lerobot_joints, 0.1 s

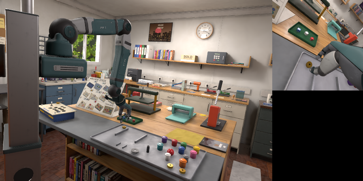R joints -12 70 121 -48 4, 469 101 65, 0 4 -100, 99 15 1, 19, tips 15 23 124, 15 71 125, 7 43 74. Torso joints 860. Base. Camera -138 -836 452, 58 80 -16, 82 -57 9
{"j1.pos": -11.5, "j2.pos": 69.6, "j3.pos": 120.7, "j4.pos": -47.7, "j5.pos": 4.0, "grip.pos": 20, "thumb_x.pos": 15.2, "thumb_y.pos": 23.0, "thumb_z.pos": 124.2, "index_x.pos": 15.3, "index_y.pos": 70.7, "index_z.pos": 125.1, "middle_x.pos": 6.5, "middle_y.pos": 43.2, "middle_z.pos": 73.7, "t1.pos": 860.4, "forward.pos": 0.0, "left.pos": 0.0, "turn_left.pos": 0.0}

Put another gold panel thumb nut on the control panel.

{"j1.pos": -10.9, "j2.pos": 71.0, "j3.pos": 120.4, "j4.pos": -50.0, "j5.pos": 12.2, "grip.pos": 14, "thumb_x.pos": 15.2, "thumb_y.pos": 25.4, "thumb_z.pos": 123.8, "index_x.pos": 15.3, "index_y.pos": 68.5, "index_z.pos": 124.8, "middle_x.pos": 6.5, "middle_y.pos": 43.2, "middle_z.pos": 74.0, "t1.pos": 860.4, "forward.pos": -0.1, "left.pos": 0.0, "turn_left.pos": 0.0}
